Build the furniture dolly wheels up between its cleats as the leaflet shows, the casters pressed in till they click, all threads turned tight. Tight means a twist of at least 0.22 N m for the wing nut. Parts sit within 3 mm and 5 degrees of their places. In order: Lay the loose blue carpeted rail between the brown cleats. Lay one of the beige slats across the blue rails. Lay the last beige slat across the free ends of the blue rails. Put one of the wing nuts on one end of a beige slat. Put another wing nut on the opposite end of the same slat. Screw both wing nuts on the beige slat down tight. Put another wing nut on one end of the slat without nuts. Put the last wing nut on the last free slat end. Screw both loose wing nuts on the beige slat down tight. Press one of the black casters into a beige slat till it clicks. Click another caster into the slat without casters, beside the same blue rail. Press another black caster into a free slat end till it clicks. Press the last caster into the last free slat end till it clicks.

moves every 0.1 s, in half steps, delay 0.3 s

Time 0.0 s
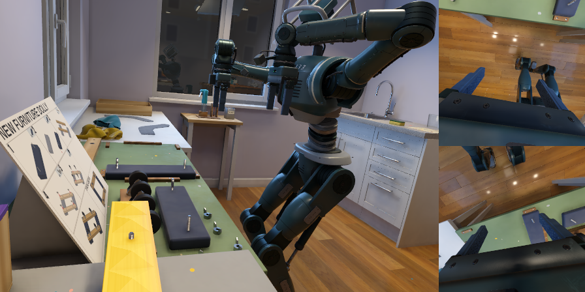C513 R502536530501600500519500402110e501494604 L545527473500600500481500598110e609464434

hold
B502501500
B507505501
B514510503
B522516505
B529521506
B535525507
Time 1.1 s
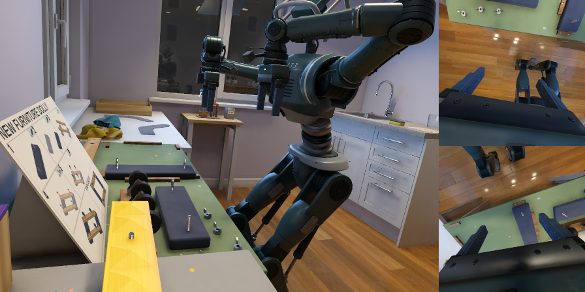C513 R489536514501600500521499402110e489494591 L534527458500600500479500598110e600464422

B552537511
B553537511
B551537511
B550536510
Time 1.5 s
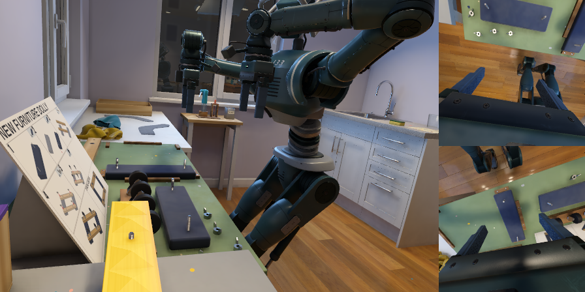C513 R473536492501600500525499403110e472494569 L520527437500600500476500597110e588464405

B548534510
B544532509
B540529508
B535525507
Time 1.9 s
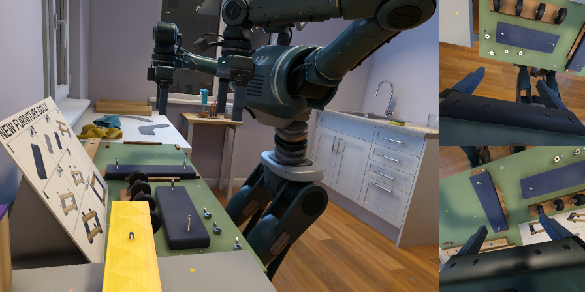C513 R457536468501600500528500404110e452494545 L505527415500600500473500596110e574464384

B529520506
B522516505
B516511504
B509506502
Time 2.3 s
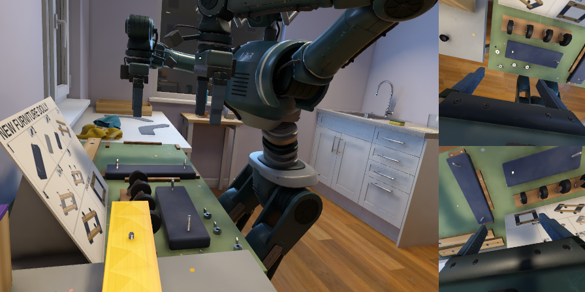C513 R445537449501600500530500405110e438494525 L494528397500600500471500596110e563464367

hold
hold
hold
hold
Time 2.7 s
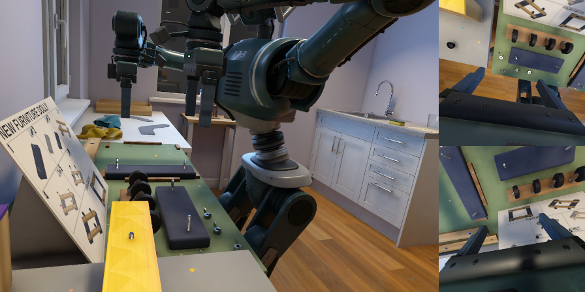C513 R440537442501600500531500405110e432494516 L491528391500600500470500595110e559464360

hold
R507506499500508500500 L513490484500494500500
R514514499500516500500 L527478467500488500500
R521520496500522500500 L539470455500486500500e549572482
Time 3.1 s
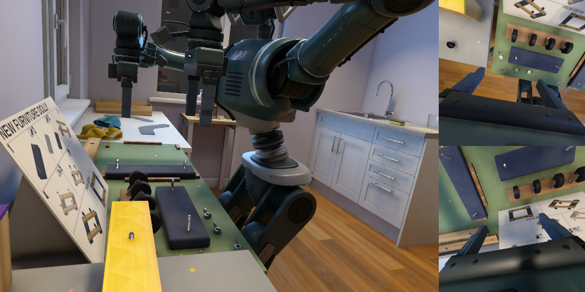C513 R441536443501600500531500405110e432494517 L491528391500600500470500595110e559464360

R523522497500526500500 L546468450500484500500e557556497
R525526496500530500500 L551464449500482500500e570504530
R530528496500534500500 L562458450498480499500e581474552
R531530497500536500500 L567466453499478497500e580482554
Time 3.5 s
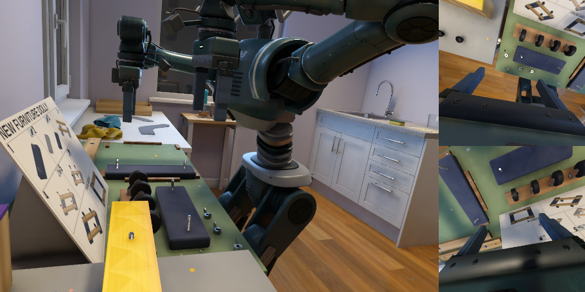C513 R444540442501600500518499402110e432495516 L497523384500600500462500592110e566473358

R530532496500538500500 L561490456501480498500e567494549
R531532494500538500500 L545512468500486500500
R532532495500538500500 L523524483
R532532495500538500500 L507524495498498499500
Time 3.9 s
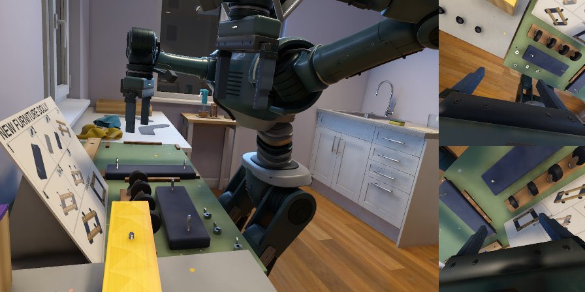C513 R450546441500600500492500400110e432498514 L510515373500600500448500585110e582473367

R531532494500538500500 L500514500
R530532496500536500500 L500504500
R530530496500536500500
R532530495500538500500
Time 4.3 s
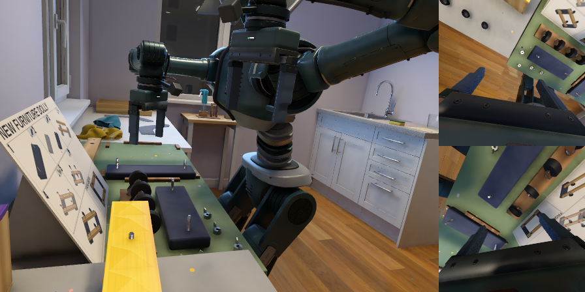C513 R457553440500600500464500407110e433501512 L514520370500600500444500583110e589473372

R532532495500538500500
R531532494499538502500
R532532495500538500500
R532532495500538500500
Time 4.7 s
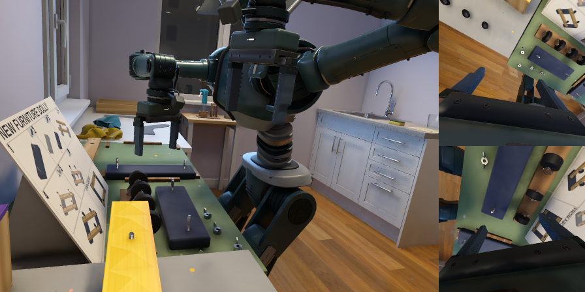C513 R464560439500600500440500420110e434505509 L514520370500600500444500583110e589473372

R530530496500538500500
R531532497500536500500
R532532495498536499500
R528540495498534499500
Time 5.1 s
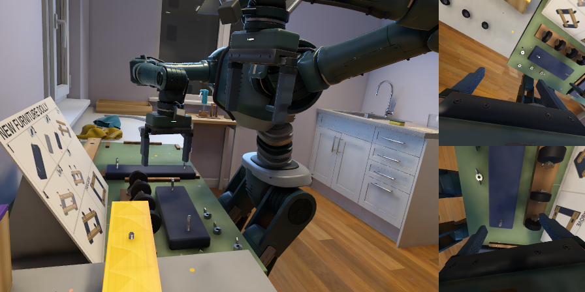C513 R471567438500600500419500441110e436509505 L514520370500600500444500583110e589473372

R523556497499528502500
R515560497499518502500
R508548498500508500500
R500532500
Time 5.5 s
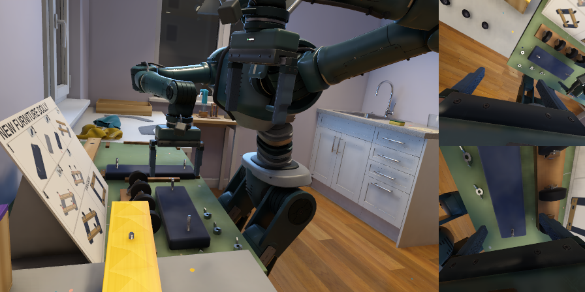C513 R478575437500600500407500464110e438514502 L514520370500600500444500583110e589473372

hold
R498504499
R500500500
hold
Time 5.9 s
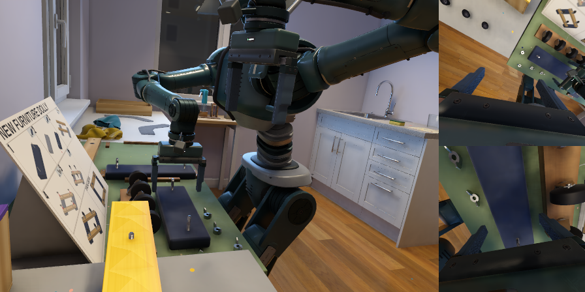C513 R479584437500600500405500469110e440519500 L514520370500600500444500583110e589473372

hold
hold
R500520496
R501538494
R500542496
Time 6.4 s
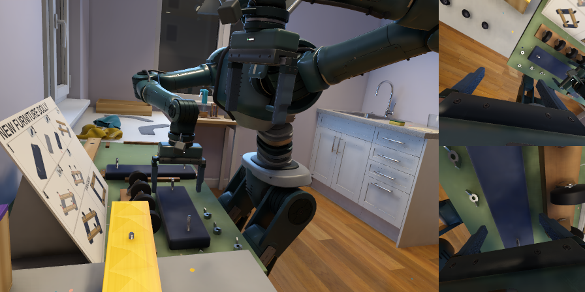C513 R479585437500600500405500469110e440520500 L514520370500600500444500583110e589473372

R501534498
R500518500
R500506500
hold
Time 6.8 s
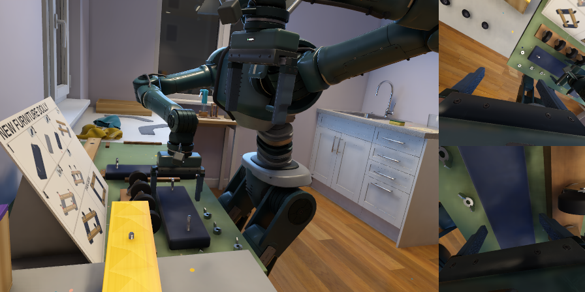C513 R479592436500600500405500469110e441523500 L514520370500600500444500583110e589473372

R500500500500500500468
hold
hold
hold
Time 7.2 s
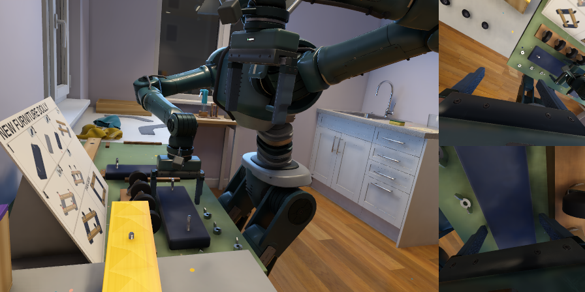C513 R479593436500600500405500469110e442524500 L514520370500600500444500583110e589473372

hold
hold
hold
hold
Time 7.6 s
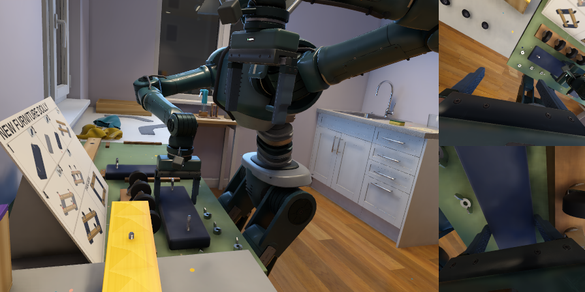C513 R479593436500600500405500469089e442524500 L514520370500600500444500583110e589473372

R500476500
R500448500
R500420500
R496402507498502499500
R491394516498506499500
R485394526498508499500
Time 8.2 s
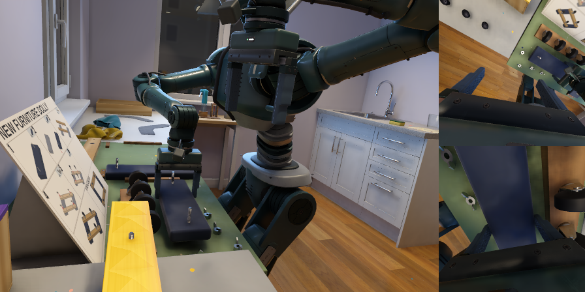C513 R479586436500600501405500469089e441521500 L514520370500600500444500583110e589473372

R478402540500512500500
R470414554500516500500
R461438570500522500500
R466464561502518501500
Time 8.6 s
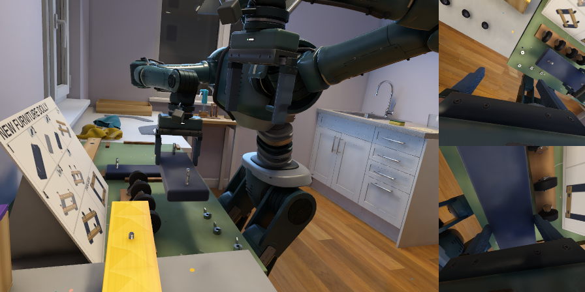C513 R477564441500600499404500473079e437511503 L514520370500600500444500583110e589473372

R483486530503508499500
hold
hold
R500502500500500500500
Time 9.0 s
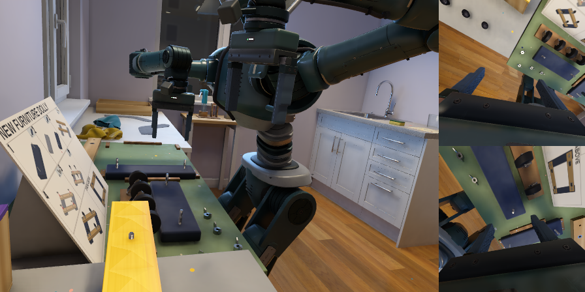C513 R470552453500600499401500486078e431503517 L514520370500600500444500583110e589473372

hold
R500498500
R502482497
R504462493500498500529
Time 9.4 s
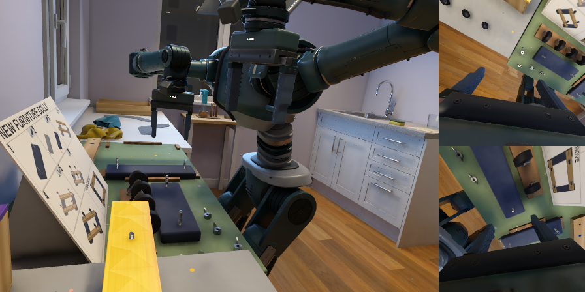C513 R470552453500600500401500486078e431503517 L514520370500600500444500583110e589473372

R509486480500494500500
R515528465500490500500
R518566455500488500500
R519584449500488500500
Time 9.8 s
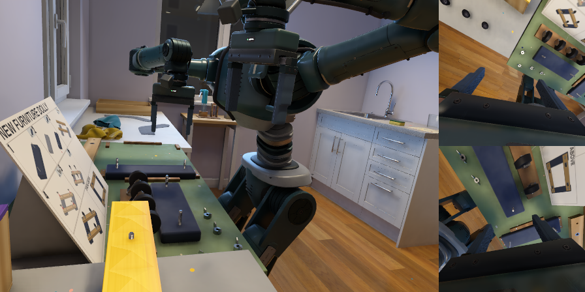C513 R470547452500600500401500485088e431501516 L514520370500600500444500583110e589473372

R521592450500488500500
R520592452500488500500
R516588463499490502500
R510580478499494502500
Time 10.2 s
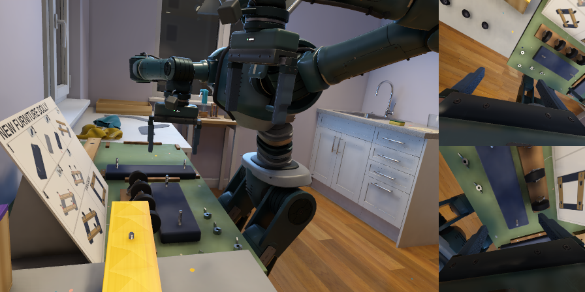C513 R474562442500600501403500477107e434507507 L514520370500600500444500583110e589473372

R504562489
R500544496498498499500
R501524498
R500510500
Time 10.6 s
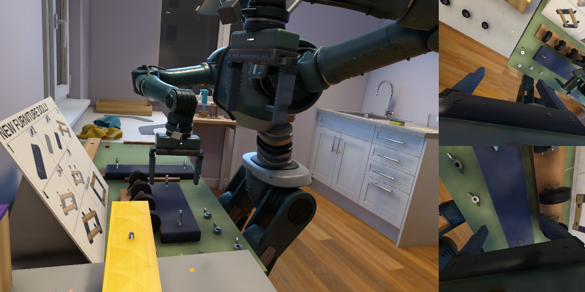C513 R477580435500600501404500471107e439516499 L514520370500600500444500583110e589473372

hold
hold
hold
R498512499
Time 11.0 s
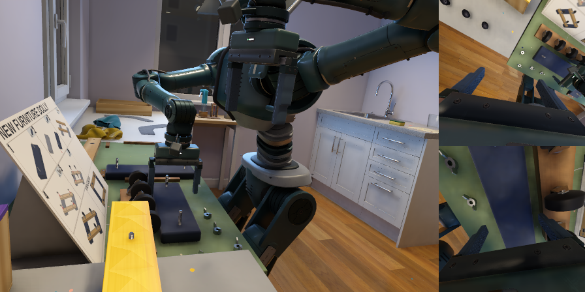C513 R477585435500600500405500470107e440519499 L514520370500600500444500583110e589473372

R498524499
R500528500
R500526500
R500526500
R500522500
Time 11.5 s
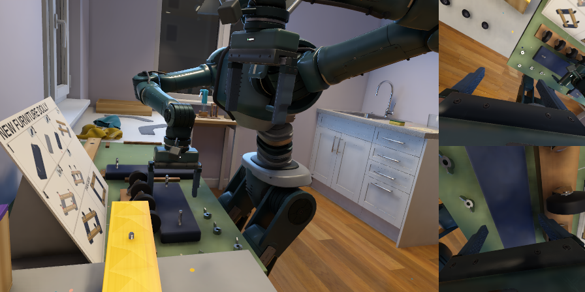C513 R477588435500600500405500470107e441520499 L514520370500600500444500583110e589473372

R500512500
R500504500
hold
R500500500500500500471
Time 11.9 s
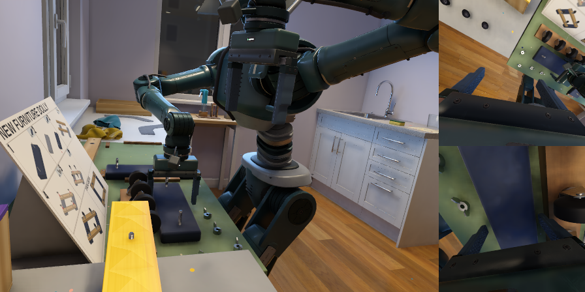C513 R477593435500600500405500470107e442523499 L514520370500600500444500583110e589473372

hold
hold
hold
hold
hold
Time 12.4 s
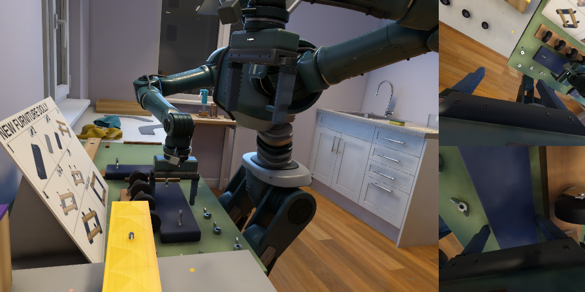C513 R477593435500600500405500470094e442523499 L514520370500600500444500583110e589473372

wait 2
R502476501
R502448501
R497418501500502500500
R496398507500504500500
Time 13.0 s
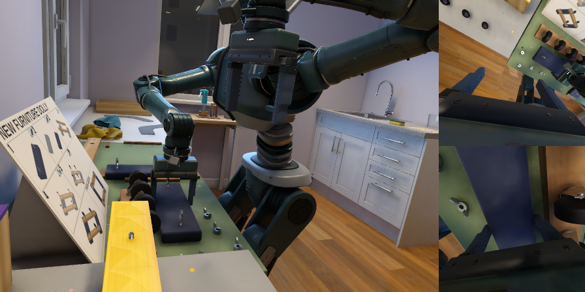C513 R477593435500600500405500470089e442523499 L514520370500600500444500583110e589473372

R491390516500506500500
R487394527500508500500
R479402541500512500500
R472412555500516500500
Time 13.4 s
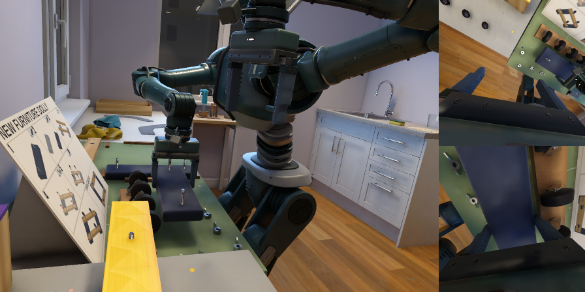C513 R477578435500600500404500471089e439516500 L514520370500600500444500583110e589473372

R465430572500522500500
R458450584500526500500
R453470593500528500500
R450488598500528500500
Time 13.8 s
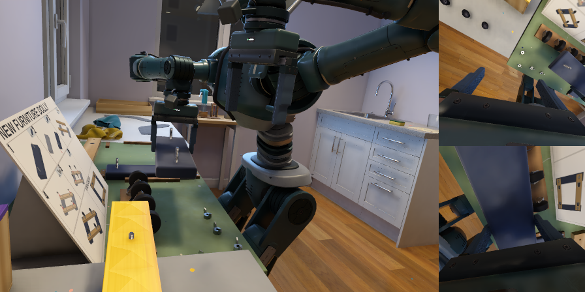C513 R473556444500600500402500480089e434505508 L514520370500600500444500583110e589473372

R450502598500530500500
R452512599500530500500
R452520599500530500500
R451524596500528500500
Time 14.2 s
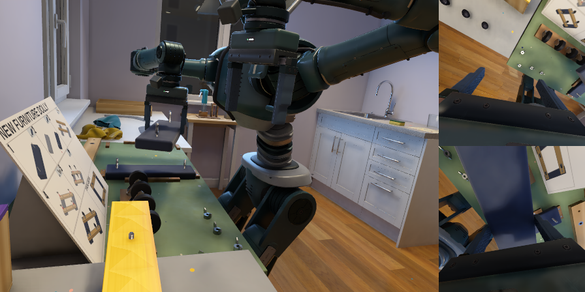C513 R463549463500600500400500500089e429502530 L514520370500600500444500583110e589473372

R452524595500528500500
R454522596500530500500
R457522598500530500500
R459522598500528500500
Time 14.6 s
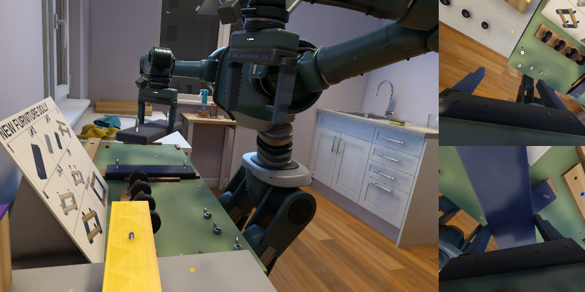C513 R452553484500600500402500522089e432505557 L514520370500600500444500583110e589473372

R461522599502528501500
R465520600502530501500
R467522601500530500500
R470522603499528502500
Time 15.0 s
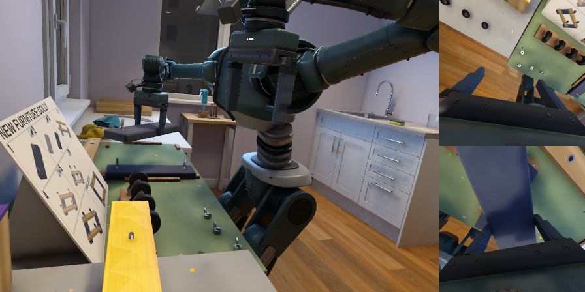C513 R443559506500600499410500543089e444507581 L514520370500600500444500583110e589473372

R475522603499528502500
R478520602500530500500
R479520603500530500500
R481522604499528502500
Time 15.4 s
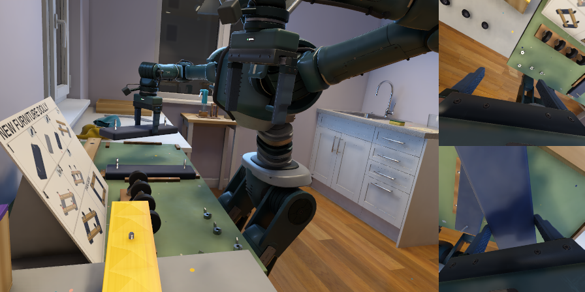C513 R435564528500600500421500561089e462506599 L514520370500600500444500583110e589473372

R481522604501528503500
R482520602502530501500
R484520603500530500500
R484522603499528502500e542490512
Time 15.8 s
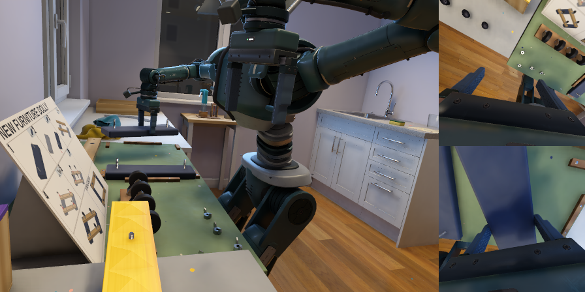C513 R431569551499600499437500577089e479502608 L514520370500600500444500583110e589473372

R484524599499526502500e532498509
R484526587499524502500
R487534564499518502500
R494542540502512501500
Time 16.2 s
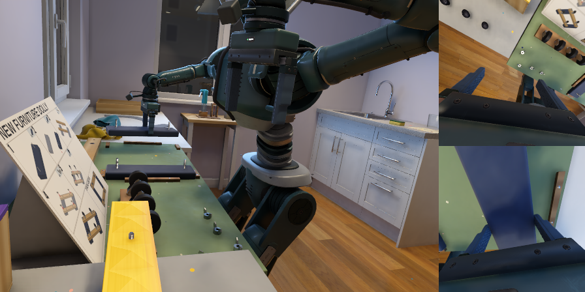C513 R427575574499600500455500589089e489499611 L514520370500600500444500583110e589473372

R497540519502506501500
R499532506
R500516500
R501504498
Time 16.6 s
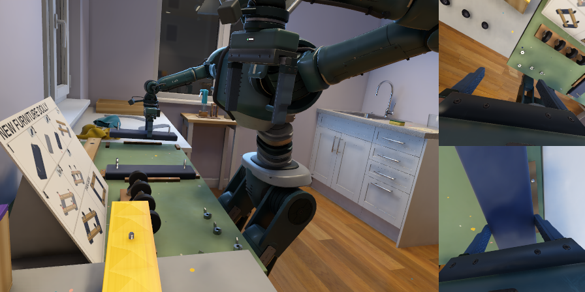C513 R424583588498600500468500595089e491499611 L514520370500600500444500583110e589473372

hold
hold
hold
R501504498
